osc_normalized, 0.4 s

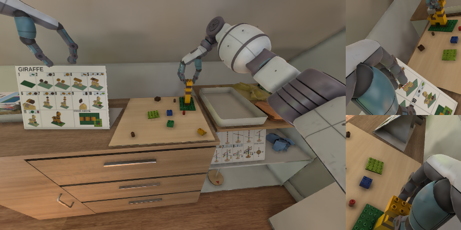R 901 56 1022, -2 -1 -100, -18 98 -1, 26, tips 21 35 153, 30 81 154, 6 82 154. L 618 500 1165, -2 0 -100, -91 42 1, 46, tips 22 -25 153, 29 -91 154, 5 -91 154. Base. Camera 262 18 1248, 79 16 -59, 20 -98 0

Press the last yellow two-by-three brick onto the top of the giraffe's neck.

[-0.002, 0.009, -0.002, 0.000, 0.000, 0.000, 0.82, 0.000, 0.000, 0.000, 0.000, 0.000, 0.000, 0.000, 0.000, 0.000, 0.000, 0.000, 0.000, 0.000, 0.000, 0.000, 0.23, 0.000, 0.000, 0.000, 0.000, 0.000, 0.000, 0.000, 0.000, 0.000, 0.000, 0.000, 0.000]
